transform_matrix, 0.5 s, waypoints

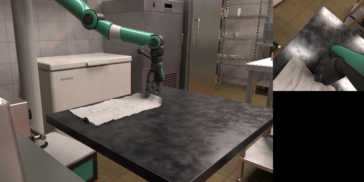R 727 157 792, -4 -57 -82, 12 81 -57, 0, tips 21 47 154, 30 62 155, 6 61 155. Camera 1386 -866 1116, -57 78 -25, 81 59 0
matrix: -0.992 0.121 -0.040 0.727 0.122 0.813 -0.569 0.157 -0.036 -0.569 -0.822 0.792; gripper: 0.000; thumb: 0.021 0.047 0.154; index: 0.030 0.062 0.155; middle: 0.006 0.061 0.155

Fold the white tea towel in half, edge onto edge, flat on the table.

matrix: -0.991 0.135 -0.007 0.730 0.118 0.837 -0.534 0.203 -0.066 -0.530 -0.845 0.786; thumb: 0.022 0.060 0.151; index: 0.029 0.054 0.152; middle: 0.006 0.058 0.154
